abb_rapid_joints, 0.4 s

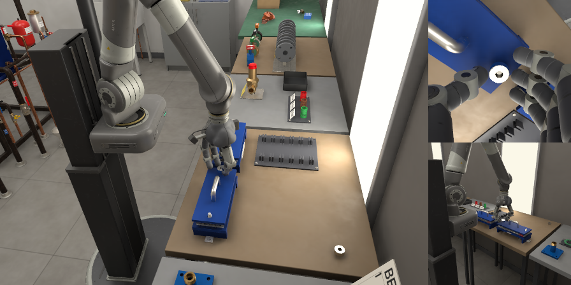R joints 24 10 6 138 -12 36 -148, 389 -109 952, 0 0 -100, -53 85 0, 30, tips 0 -28 176, 30 25 178, 0 26 178, -30 26 178. Torso joints 784. Base. Camera 483 -961 1647, -11 81 -58, 99 9 -5
MoveAbsJ [23.7,10.4,5.7,138.3,-11.5,36.4,-147.6], vmax, fine, tool0;
g_MoveTo 30.1;
Set_thumb [0.0,-27.5,175.8];
Set_index [30.3,25.2,178.0];
Set_middle [0.0,25.9,178.1];
Set_ring [-30.3,26.1,177.6];
Set_torso [784.2];
Set_base [0.0,0.0,0.0];

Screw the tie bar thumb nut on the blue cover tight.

MoveAbsJ [26.5,11.8,8.3,138.1,-12.6,35.2,-164.7], vmax, fine, tool0;
g_MoveTo 8.7;
Set_thumb [0.0,-14.8,172.9];
Set_index [30.3,17.9,176.9];
Set_middle [0.0,17.5,176.3];
Set_ring [-30.3,19.2,176.6];
Set_base [0.1,0.0,0.0];
